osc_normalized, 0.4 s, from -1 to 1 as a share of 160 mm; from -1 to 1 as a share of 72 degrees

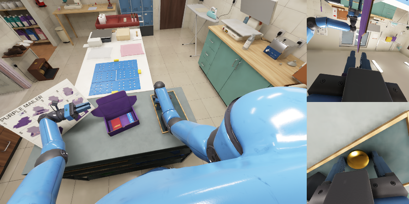R 586 -316 23, 0 0 -100, 86 -50 0, 72. L 629 157 244, 3 -100 0, 100 3 0, 16. Base. Camera 87 -49 819, 55 -24 -80, -42 -91 -1

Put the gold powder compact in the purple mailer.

[0.000, -0.003, -0.004, 0.000, 0.000, 0.000, -0.09, 0.000, 0.000, 0.000, 0.000, 0.000, 0.000, 0.66, 0.000, 0.000, 0.000]
